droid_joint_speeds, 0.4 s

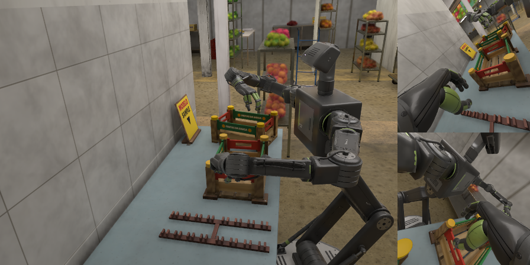R joints 83 79 -61 112 152 -96 -68, 274 -255 292, -13 28 -95, -42 85 31, 58, tips 15 10 124, 24 83 125, 6 83 125, -10 40 66, -21 40 59. L joints 94 65 -88 75 148 -74 -75, 502 293 238, 7 -40 -91, -18 90 -41, 26, tips 15 -26 125, 24 -67 125, 6 -67 125, -10 -40 66, -21 -39 59. Torso joints 430. Base. Camera 618 1231 804, -3 -92 -39, -100 7 -7

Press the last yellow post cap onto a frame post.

[-0.01, 0.01, 0.00, -0.16, 0.09, -0.11, -0.08, 0.40, 0.000, 0.000, 0.000, 0.000, 0.000, 0.000, 0.000, 0.000, 0.000, 0.000, 0.000, 0.000, 0.001, -0.001, 0.003, -0.01, 0.00, 0.00, 0.01, 0.00, 0.01, -0.01, 0.73, 0.000, 0.000, 0.000, 0.000, 0.000, 0.000, 0.000, 0.000, 0.000, 0.000, 0.000, 0.000, 0.000, 0.000, 0.000, 0.007, 0.000, 0.000, 0.000]
